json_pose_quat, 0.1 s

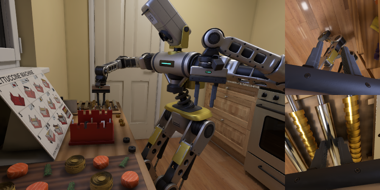R 348 -342 33, 0 0 -100, 95 -32 0, 23. L 220 340 197, 0 0 -100, 64 -77 0, 40. Base. Camera 709 703 341, -53 -82 -22, -84 54 5
{"right": {"position": [0.348, -0.342, 0.033], "rotation": [0.001, 0.812, 0.584, -0.001], "gripper": 0.023}, "left": {"position": [0.220, 0.340, 0.197], "rotation": [0.002, 0.940, 0.341, 0.000], "gripper": 0.040}, "base": [0.000, 0.000, 0.000]}

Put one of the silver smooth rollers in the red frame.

{"right": {"position": [0.348, -0.342, 0.049], "rotation": [0.001, 0.811, 0.584, -0.001], "gripper": 0.000}}
